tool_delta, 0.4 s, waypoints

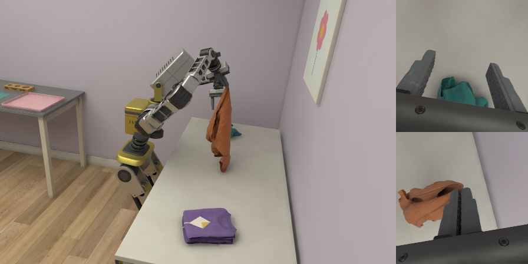R 184 447 1613, 55 75 37, 83 -51 -22, 2. L 192 704 1948, 7 90 -42, -89 25 38, 66. Base. Camera 1735, 3 41 91, 100 -8 0

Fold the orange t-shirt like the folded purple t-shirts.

R500500500500500500498 L500500500
